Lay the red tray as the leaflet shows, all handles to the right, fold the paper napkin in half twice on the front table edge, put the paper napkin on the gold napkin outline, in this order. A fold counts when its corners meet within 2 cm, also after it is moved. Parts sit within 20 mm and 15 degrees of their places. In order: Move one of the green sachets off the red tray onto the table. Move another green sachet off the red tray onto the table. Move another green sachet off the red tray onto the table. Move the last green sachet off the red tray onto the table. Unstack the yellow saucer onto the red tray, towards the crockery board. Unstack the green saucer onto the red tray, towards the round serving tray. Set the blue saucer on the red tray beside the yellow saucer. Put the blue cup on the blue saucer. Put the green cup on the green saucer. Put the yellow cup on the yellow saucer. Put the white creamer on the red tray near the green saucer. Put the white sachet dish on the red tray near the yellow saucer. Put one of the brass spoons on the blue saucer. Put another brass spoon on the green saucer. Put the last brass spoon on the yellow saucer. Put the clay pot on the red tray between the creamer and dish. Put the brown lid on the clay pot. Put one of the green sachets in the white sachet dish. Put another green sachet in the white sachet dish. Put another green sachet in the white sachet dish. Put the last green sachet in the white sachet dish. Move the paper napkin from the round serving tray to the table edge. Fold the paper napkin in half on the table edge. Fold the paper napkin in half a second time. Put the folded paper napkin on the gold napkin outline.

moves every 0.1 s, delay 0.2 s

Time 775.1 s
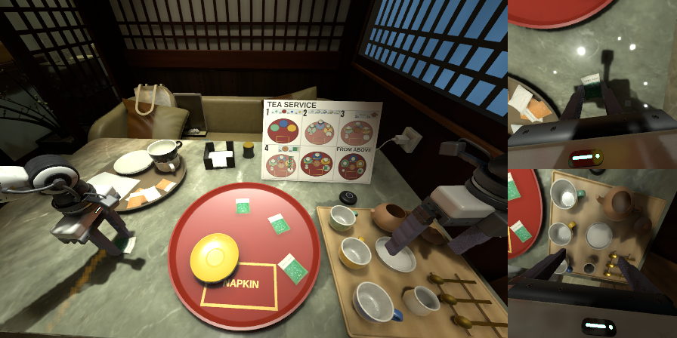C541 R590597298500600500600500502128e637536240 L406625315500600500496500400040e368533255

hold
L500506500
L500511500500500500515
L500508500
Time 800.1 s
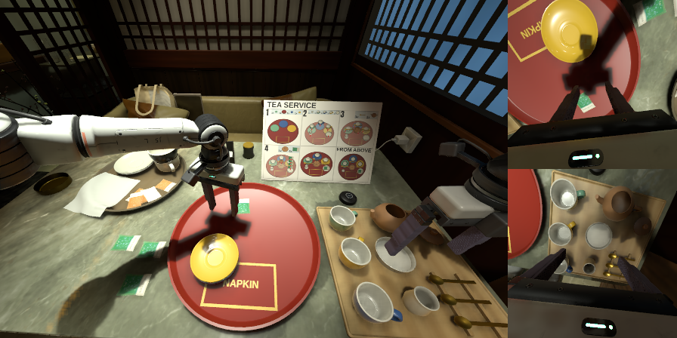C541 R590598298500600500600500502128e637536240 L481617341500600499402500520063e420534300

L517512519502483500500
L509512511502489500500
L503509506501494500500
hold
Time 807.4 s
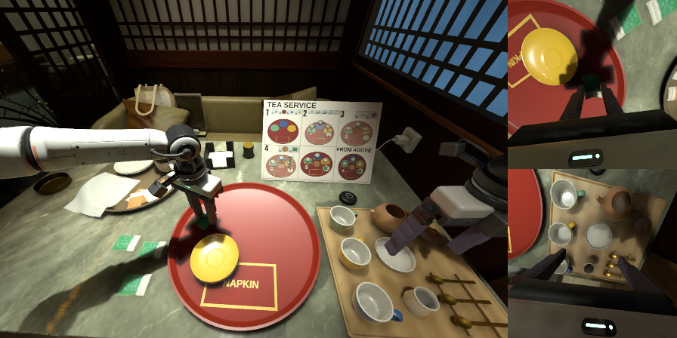C541 R590598298500600500600500502128e637536240 L458619329501600501415500553040e396533289

L452501467499528501500e459500461
L453500468499529500500e462501457
L452501468499529501500e465502453
Re500499500 L453501468499528501500e469504450
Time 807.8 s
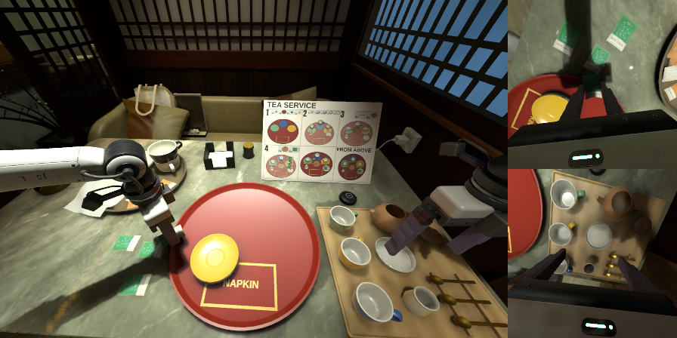C541 R590598298500600500600500502128e637536240 L437619314501600501446500584040e378532271

L453501468499528501500
L453503468499527501500
L458506471499524500500
L465508476499520500500
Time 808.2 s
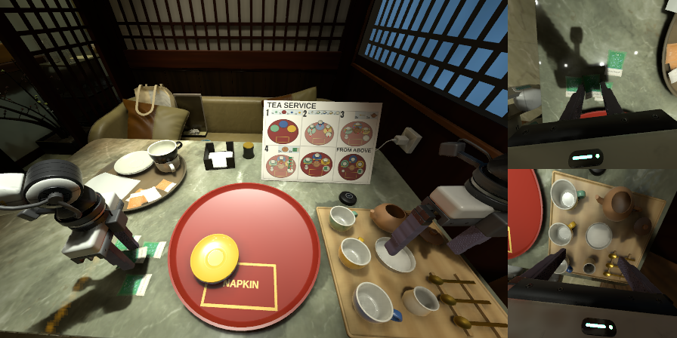C541 R590598298500600500600500502128e637536240 L417620300500600501486499599040e365536247

L477513485500512501500
L488515492
L495510497
hold
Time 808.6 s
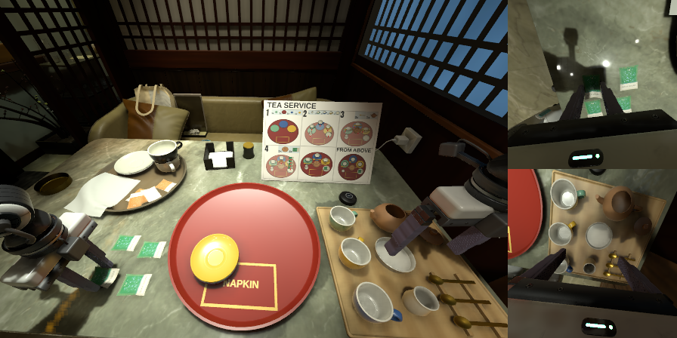C541 R590598298500600500600500502128e637536240 L406625293501600501505499600040e362539233

hold
L500500500
R497500500 L500501500
R484500501500501500500 L500506500
R468500502500502500500 L500510500500500500515
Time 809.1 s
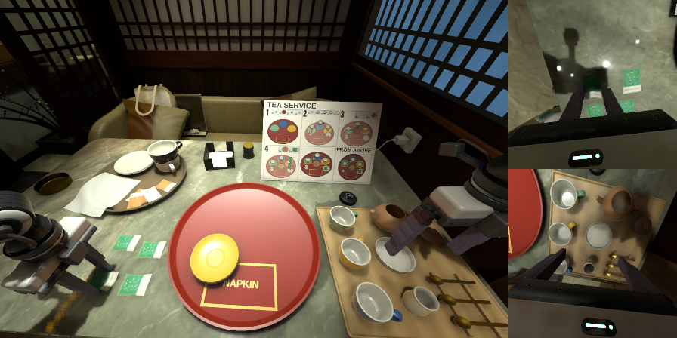C541 R590598298500600500600500502128e637536240 L405626292500600500505500600040e362539233

R452500503500503500500 L500508500
R442500504500503500500e482485551 L499501500
R438500504500503500500e475484556 L497491500
R437500504500504500500e467484557 L493484501
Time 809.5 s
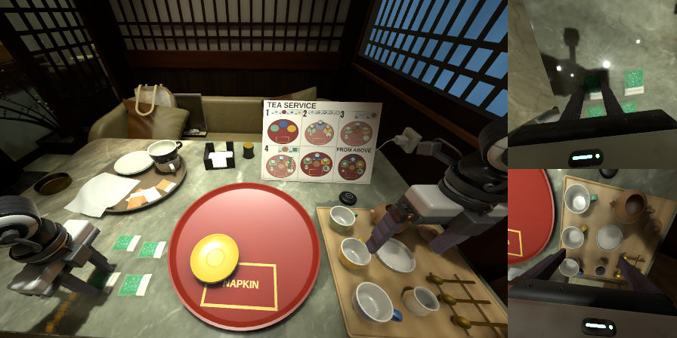C541 R573598299500600500600500498128e631532257 L405629292500600500505500600055e362539234

R437500503500504501500 L489487501
R437500504500504501500 L487493501
R437500504500504501500 L492497500
R437500504500504502500e447492540 L498500500
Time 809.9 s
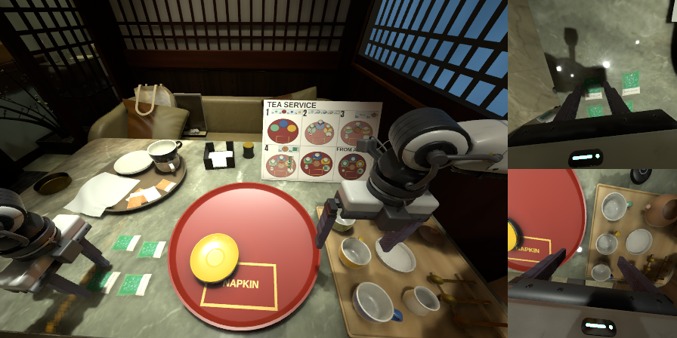C541 R546597301501600500600499493128e614525282 L402623293500600501505499600055e362539230

R437500504500504502500
R437500504500503501500
R437500504500503501500
R438500505501504501500
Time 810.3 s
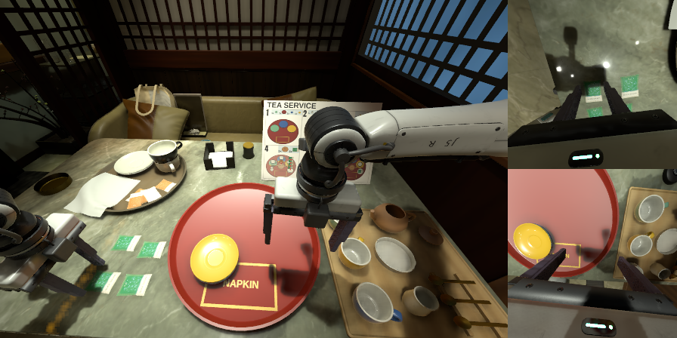C541 R518598302501600500599499487128e588523298 L400623293500600500505500600055e362539230

R438500506501504501500e440499511
R439501506501504501500e440498505
R445507505501504501500
R455515504500503501500
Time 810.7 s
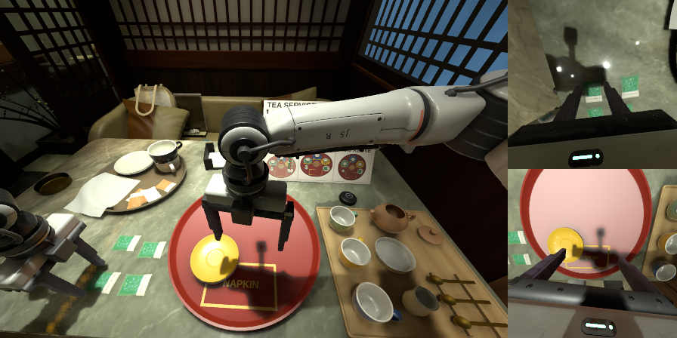C541 R490598304501600500598499481128e561523303 L400623293500600500505500600055e362539230

R474528503500503501500
R492538503501503501500 L500500500
R500535503501502501500
R501524501
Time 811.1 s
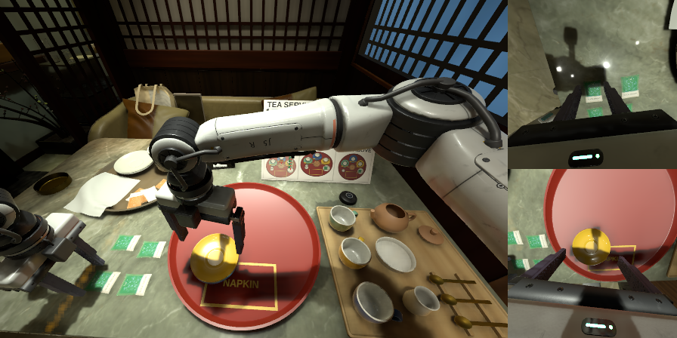C541 R474607305501600499597499476128e548529304 L401623293500600500505500600055e362539230

R501512501
R501504501
hold
R500500500500501500500
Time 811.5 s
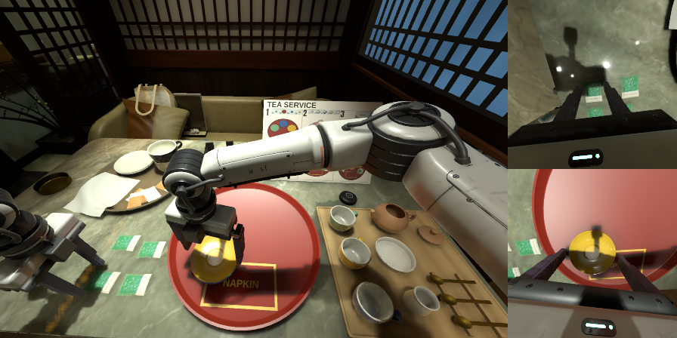C541 R475616305501600500597499475128e548533304 L400623293500600500505500600055e362539230

hold
hold
R500506500
R500512499
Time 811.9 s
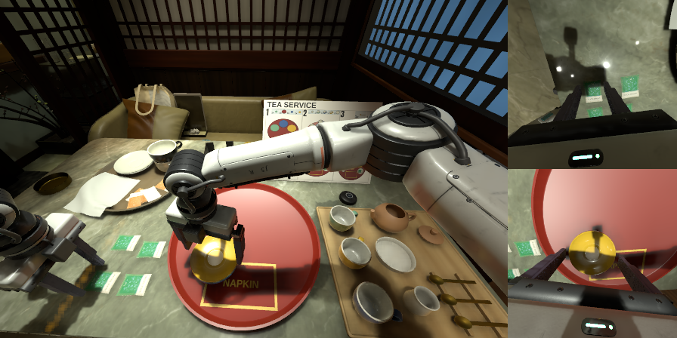C541 R475616305500600500597500474128e548533304 L400623293500600500505500600055e362539230

R500513499
R500510500
R500505500
R500502500500500501489
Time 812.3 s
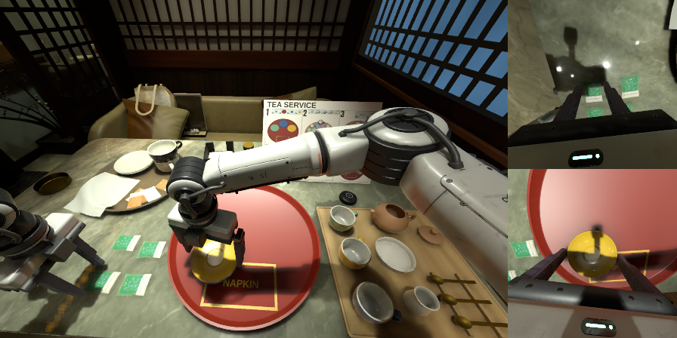C541 R475621305501600500597499474128e547536304 L400623293500600500505500600055e362539230

hold
hold
hold
R501498501
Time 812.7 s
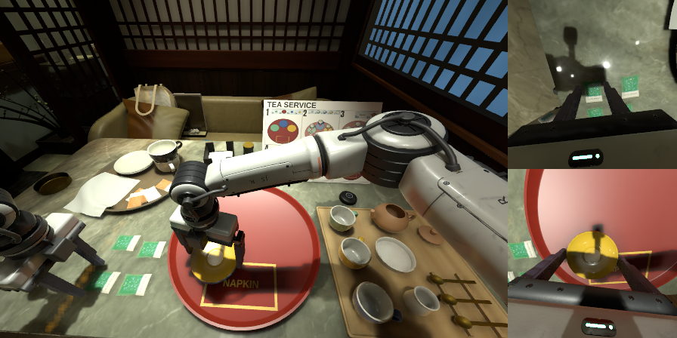C541 R474622305500600500597500474121e548536304 L400623293500600500505500600055e362539230

R506488504500500499494
R514478508
R530481517
R545488527
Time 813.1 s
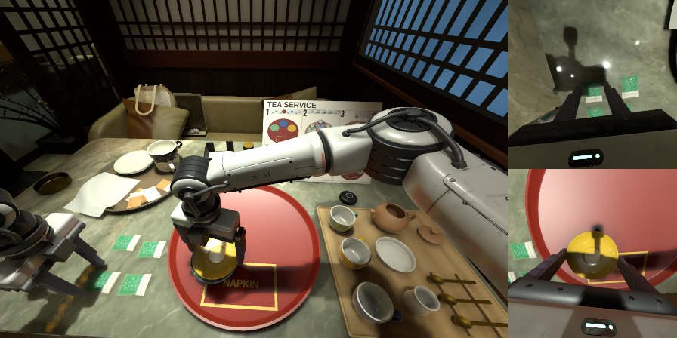C541 R477617307500600500597500474121e551533304 L400623293500600500505500600055e362539230

R551494531
R552498531500500500500
R552501531
R552502531
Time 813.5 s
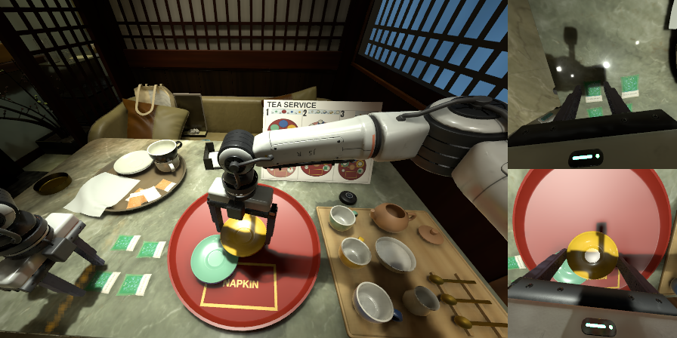C541 R499614319500600500597500474121e571531304 L400623293500600500505500600055e362539230

R547506528e531501492
R540511523e523502493
R526516515
R514517508
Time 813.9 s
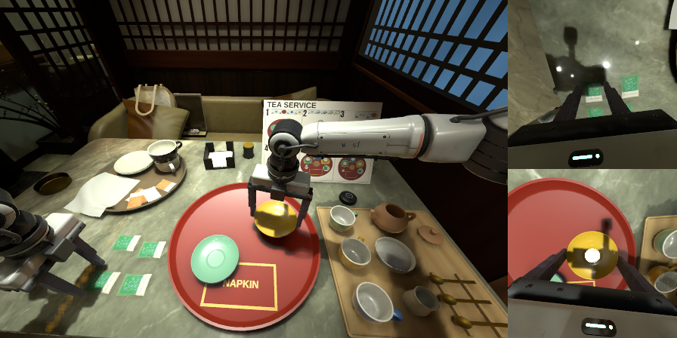C541 R519616332500600500597500474121e586532300 L400623293500600500505500600055e362539230

R504511504
hold
hold
hold
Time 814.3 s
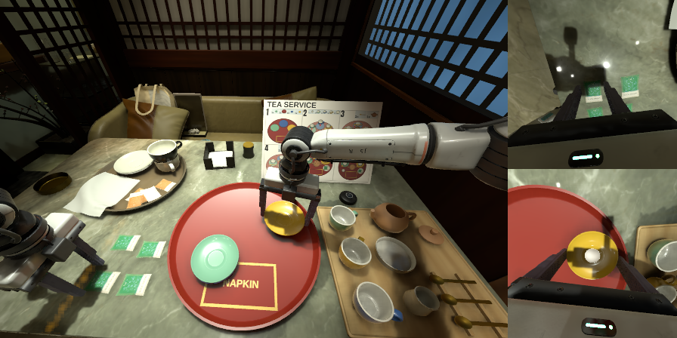C541 R523621334500600500597500474121e587535300 L400623293500600500505500600055e362539230

hold
R500505500
R500510500500500500510
R500508500
R500502500
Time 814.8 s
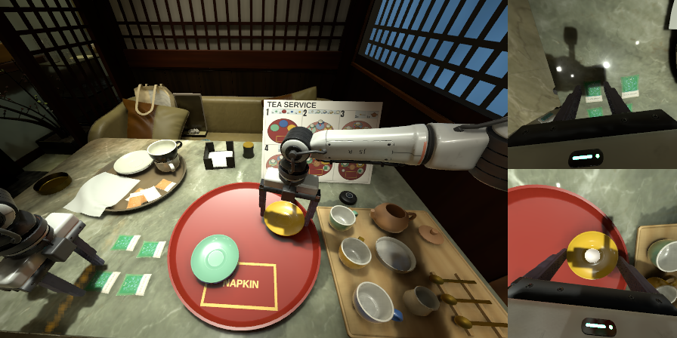C541 R523623334500600500597500474121e587536300 L400623293500600500505500600055e362539230

hold
hold
R500495500
R498490499500501500500
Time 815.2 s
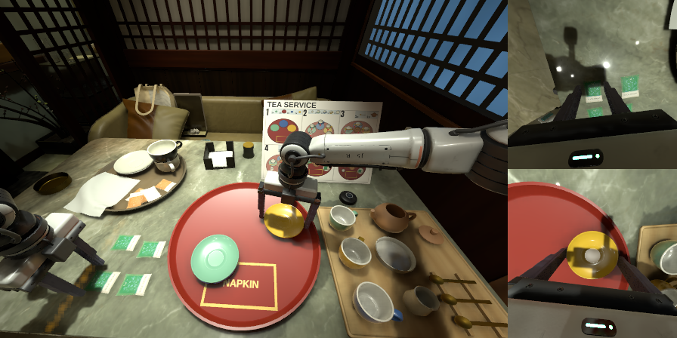C541 R523624334500600500597500474128e587536300 L400623293500600500505500600055e362539230

R489487493499508500500
R478486486499516500500
R466490479498526501500
R458494474498534502500
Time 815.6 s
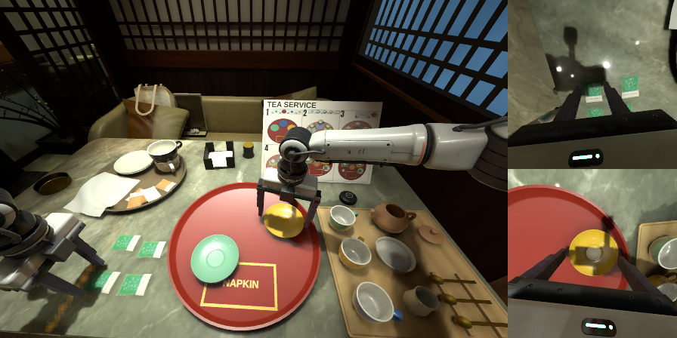C541 R519620332500600499594500466128e584534301 L400623293500600500505500600055e362539230

R455498473498537502500
R454499473498537502500
R454500473498537503500e469499505
R455500473498537503500e471496503
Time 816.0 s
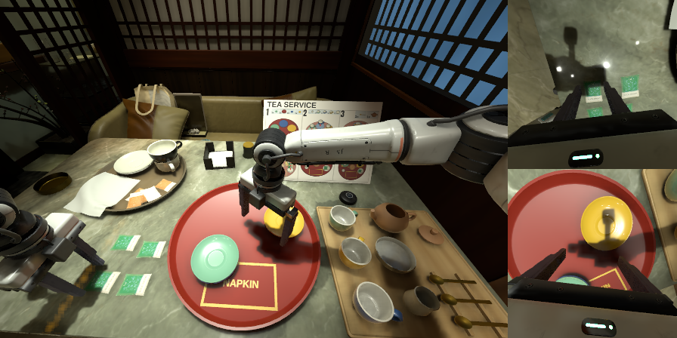C541 R501617321497600498566500424128e572533304 L400623293500600500505500600055e362539230

R458500475499535503500e470499502
R462500478499532503500e473501501
R471500483500525503500e479499500 Le500501501
R481501489500517502500
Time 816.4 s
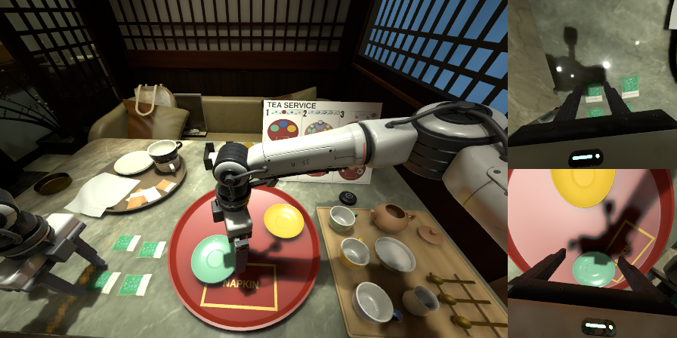C541 R482618309492600499517500401128e559534305 L400624293500600500505500600055e362539230

R490500495500509501500
R496498499
hold
R500500500
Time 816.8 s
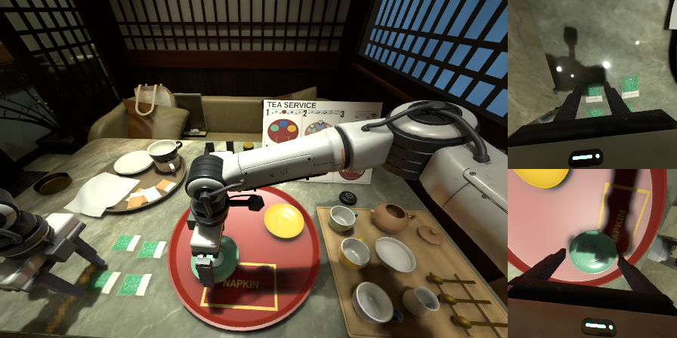C541 R475618305490600501495500400128e554533305 L400623293500600500505500600055e362539230

hold
hold
R500507500
R500513500
R500513500
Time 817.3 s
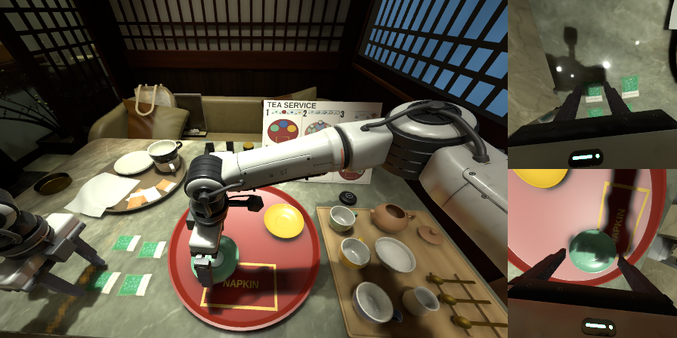C541 R474619305490599501495500400128e554533305 L400623293500600500505500600055e362539230

R500510500
R500505500
R500502500
hold
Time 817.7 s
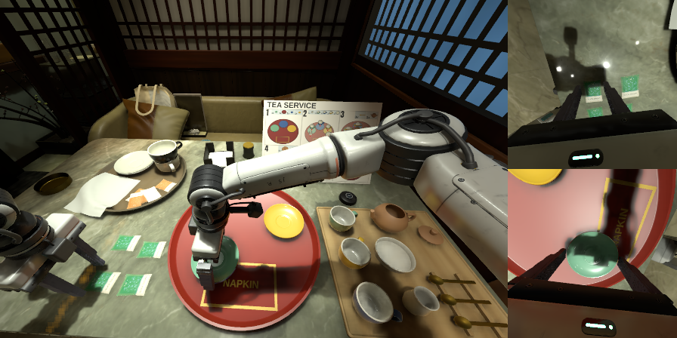C541 R474623305490599501495500400128e554536305 L400623293500600500505500600055e362539230

R500500500500500500489
hold
hold
hold
hold
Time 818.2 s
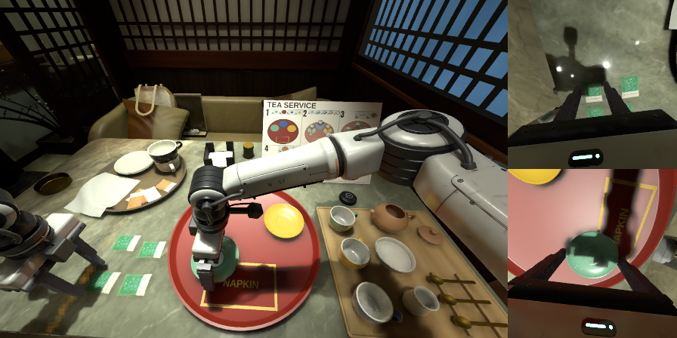C541 R474623305490599501495500400126e554536305 L400623293500600500505500600055e362539230

hold
R500493502500500500492
R499481504
R495475515
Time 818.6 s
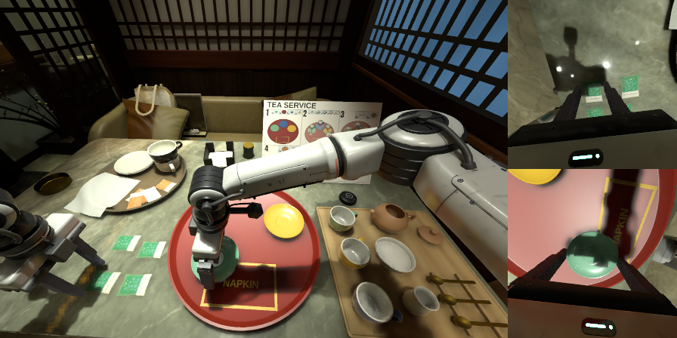C541 R474622305490600501495500400123e554535305 L400623293500600500505500600055e362539230

R490479532
R486487545
R485495550
R486503547
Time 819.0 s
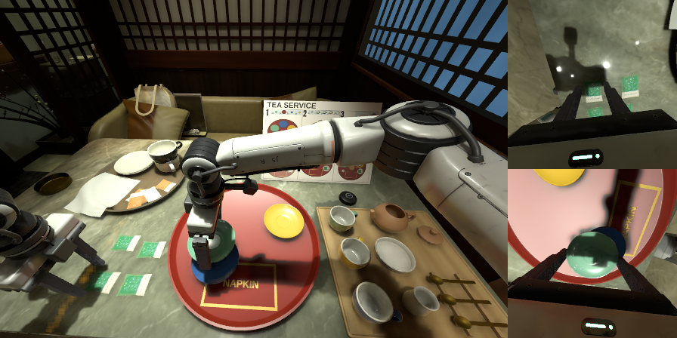C541 R471614318490600500495499400123e550533304 L400623293500600500505500600055e362539230

R488511541
R491516529
R495519515
R498516506
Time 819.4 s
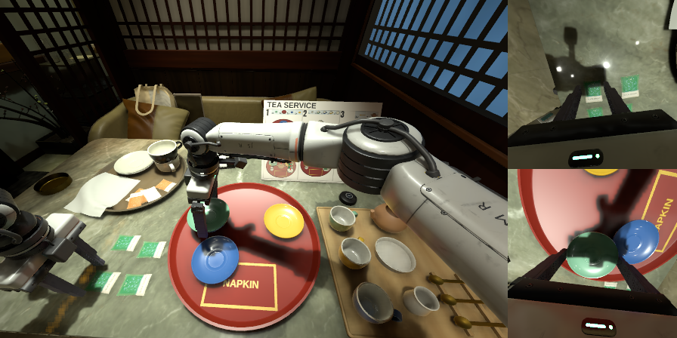C541 R465617335490600499495499400123e538539302 L400623293500600500505500600055e362539230

hold
hold
R500500500
R500500500
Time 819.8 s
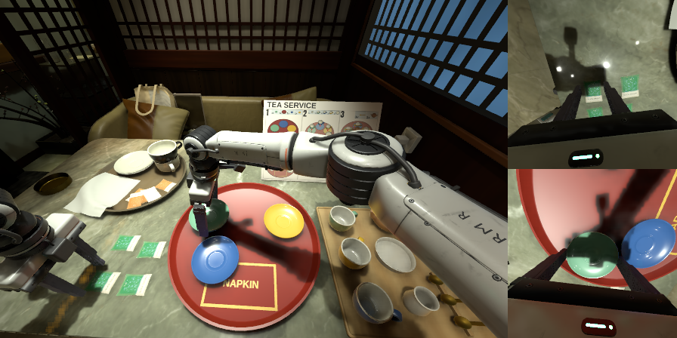C541 R465622337490600501495500400123e537542301 L400623293500600500505500600055e362539230

R500503500
R500508499
R500509499500500500510
R500505500
hold
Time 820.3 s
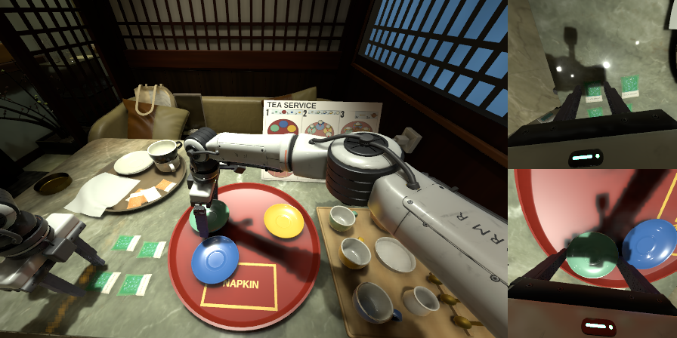C541 R465624337490600501495500400123e537543301 L400623293500600500505500600055e362539230

hold
R500497500
R500492500
R502488494500503500500
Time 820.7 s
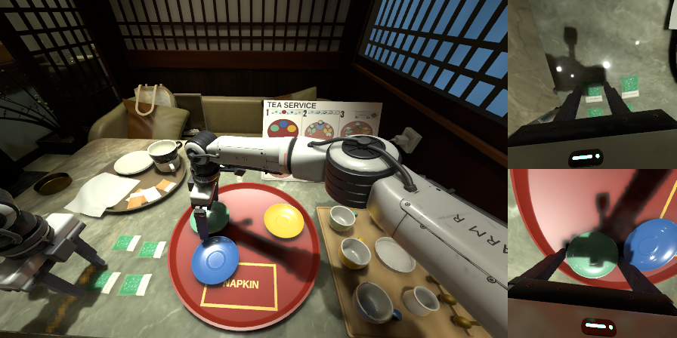C541 R465625337490599501495500400128e537543301 L400623293500600500505500600055e362539230

R505485483500509499500
R510487469499517497500
R514493454498526496500
R515498449498529495500
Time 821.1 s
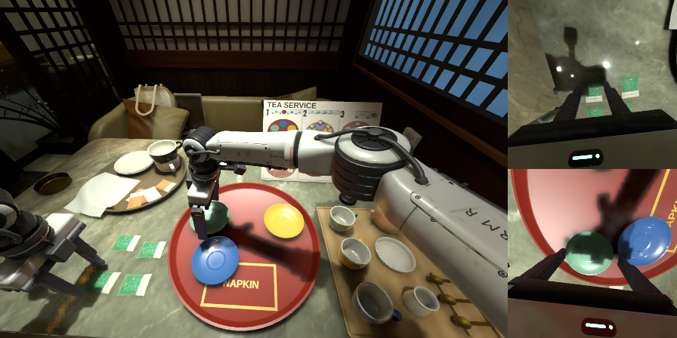C541 R466619331491600502485500401128e542538303 L400623293500600500505500600055e362539230

R515500453498527495500
R512502463498522497500
R508504474498516498500
R504504484498509498500e497495499
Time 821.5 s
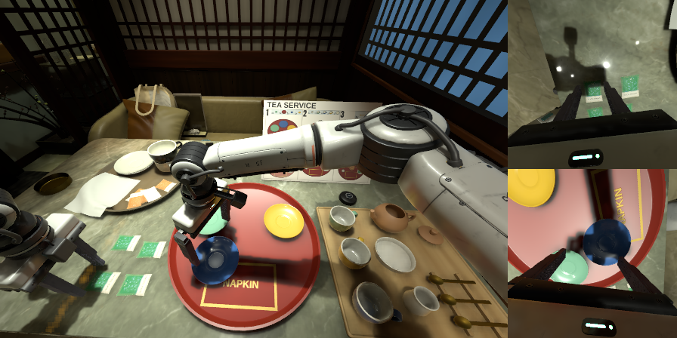C541 R473618311498600502448501415128e547532304 L400623293500600500505500600055e362539230

R502502493498504499500e497496499
R500500498e500500500
Re499501500
R500500500
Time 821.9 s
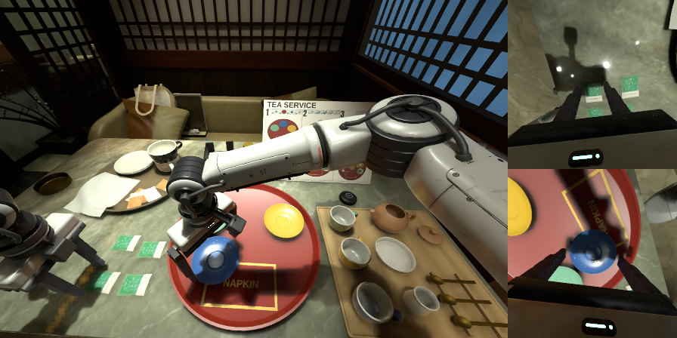C541 R475619305500600500437500422128e547531304 L400623293500600500505500600055e362539230

hold
hold
R500506499
R500513499
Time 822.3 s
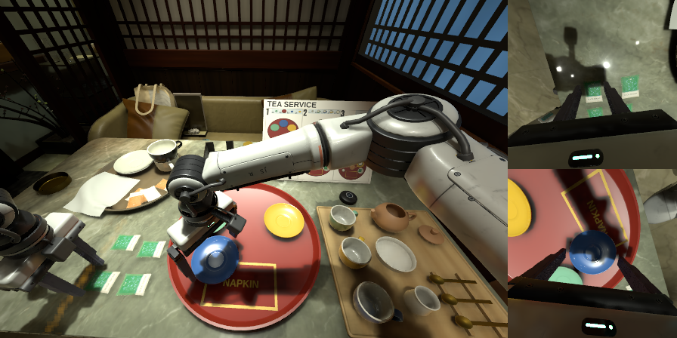C541 R474619305500600500437500422128e547531304 L400623293500600500505500600055e362539230

R500513499
R500509499
R500505500
hold
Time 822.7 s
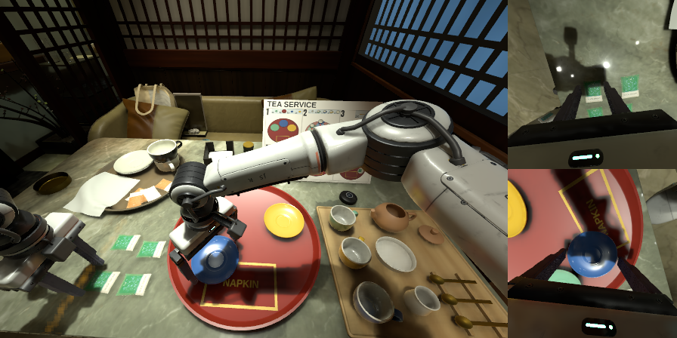C541 R475623305500600500437500422128e546533304 L400623293500600500505500600055e362539230

R500501500
R500501500500500500489
hold
hold
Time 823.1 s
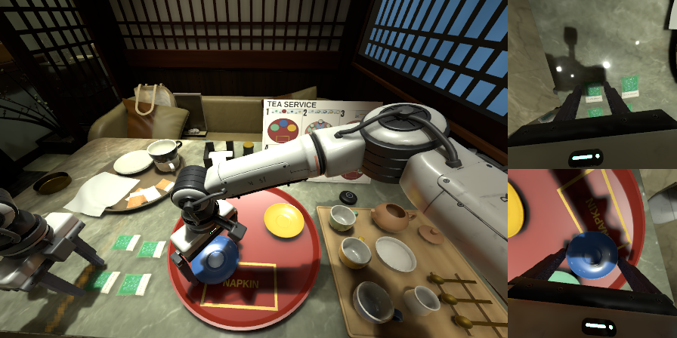C541 R474624305500600500437500422128e546534304 L400623293500600500505500600055e362539230

hold
hold
hold
R500497500
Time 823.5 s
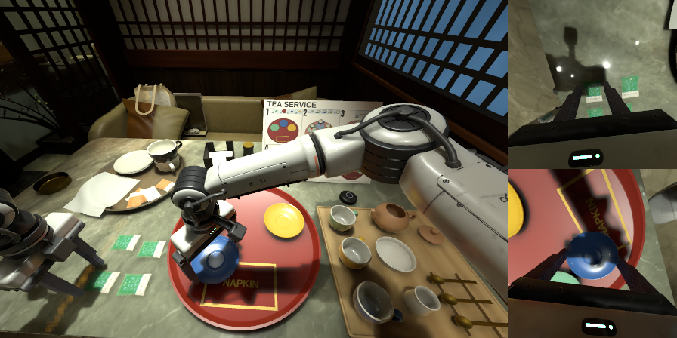C541 R474624305500600500437500422121e546534304 L400623293500600500505500600055e362539230

R501486501500500500495
R502474505
R507468518
R514470532
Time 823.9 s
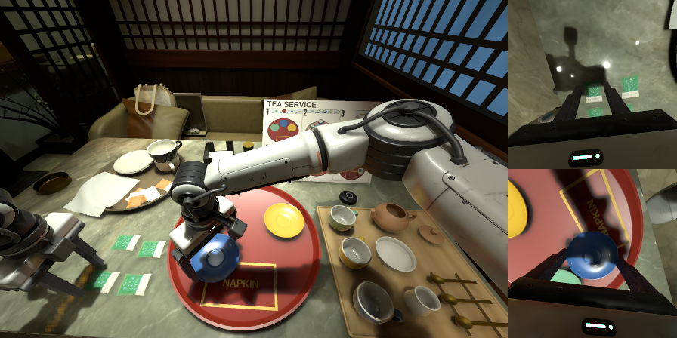C541 R475618306500600500438500422121e547530304 L400623293500600500505500600055e362539230

R518479543
R519488549
R520495550
R521500551
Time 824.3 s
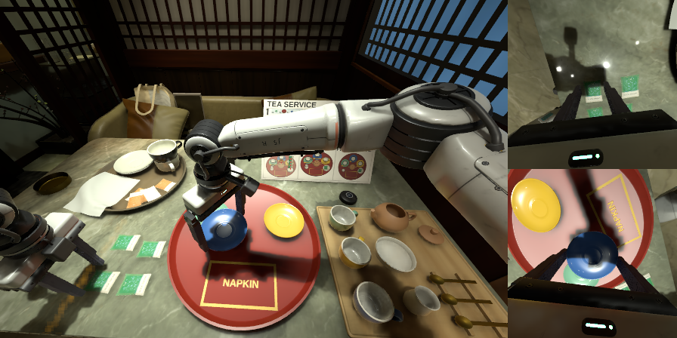C541 R482609323500600499438499422121e554528304 L400623293500600500505500600055e362539230

R521505550
R520509548
R517516540
R512522530
